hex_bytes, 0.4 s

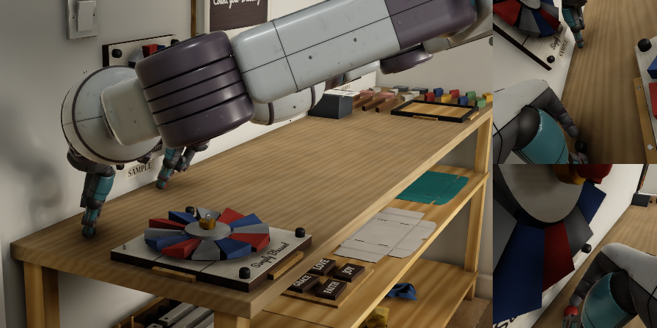R -171 510 1723, -46 88 14, 24 -3 97, 6, tips 22 37 153, 24 73 155, 9 54 85. L -282 507 1415, -21 98 2, 5 3 -100, 15, tips 21 -34 153, 23 -83 155, 9 -55 93. Base. Camera 531, 1 27 96, 100 -2 0

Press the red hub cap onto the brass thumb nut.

800800800800800800FFF8008008008008008008008008007FF80180B800800800F0D7FE7BD800812848801800800800800800800
